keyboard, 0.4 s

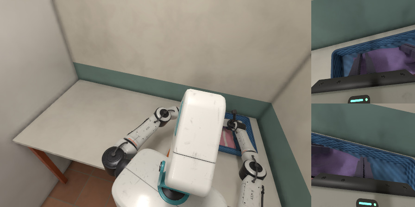R 561 851 763, 10 60 79, 99 0 -12, 2. L 402 850 810, 24 75 61, 93 0 -37, 17. Base. Camera 887, 5 69 72, 100 -7 0

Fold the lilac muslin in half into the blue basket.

R> d7 r1 s2 e1 z26 L> a8 r1 w2 z5
